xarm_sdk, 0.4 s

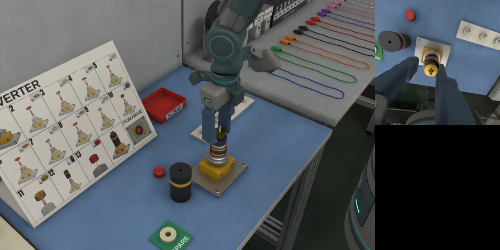R 495 -72 149, -2 -6 -100, -36 -93 7, 42. Base. Camera 334 632 748, 26 -73 -64, -94 -34 1
arm.set_servo_cartesian([495.3, -71.8, 149.2, 176.1, -0.1, -21.1])
arm.set_gripper_position(396)
base.move(0.0, 0.0, 0.0)

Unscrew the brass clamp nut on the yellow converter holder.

arm.set_servo_cartesian([484.6, -62.5, 148.9, 176.1, -0.2, -74.8])
base.move(0.2, -0.1, 0.0)
